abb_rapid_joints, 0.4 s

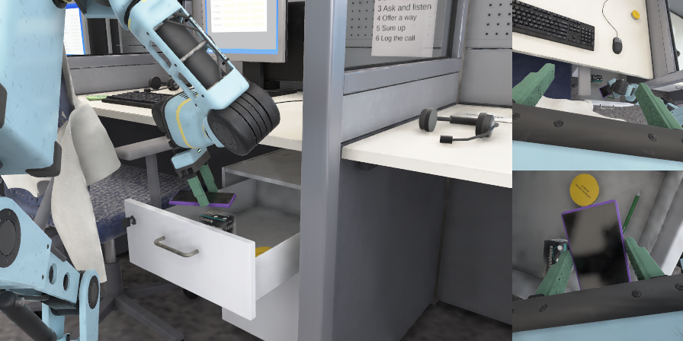R joints 12 42 -13 124 16 -103 -45, 273 -400 172, -7 -36 -93, -96 27 -4, 71. L joints 127 22 -51 119 86 -81 -127, 416 -41 729, 32 -70 -63, -77 -58 26, 110. Torso joints 317. Camera -755 -415 530, 96 -9 -28, -10 -100 -1
T_ROB_R: MoveAbsJ [11.7,41.9,-12.7,124.3,15.5,-103.0,-45.1], vmax, fine, tool0;
T_ROB_R: g_MoveTo 71.3;
T_ROB_L: MoveAbsJ [127.2,21.9,-50.7,119.1,85.6,-81.3,-126.6], vmax, fine, tool0;
T_ROB_L: g_MoveTo 110.0;
Set_torso [316.8];

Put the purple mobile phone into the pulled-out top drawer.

T_ROB_R: MoveAbsJ [17.7,34.4,-15.4,107.7,15.6,-96.9,-42.7], vmax, fine, tool0;
T_ROB_R: g_MoveTo 61.4;
